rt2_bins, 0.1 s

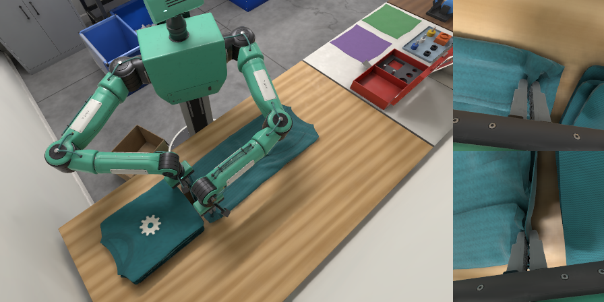R 482 -144 849, -6 13 -99, 38 -91 -15, 4. L 630 -73 837, 0 0 -100, 37 -93 0, 5. Base. Camera 1010 -50 1900, -51 9 -86, 29 95 -7

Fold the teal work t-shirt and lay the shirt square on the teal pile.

0 128 128 128 128 128 128 246 128 129 128 128 128 128 249 128 128 128
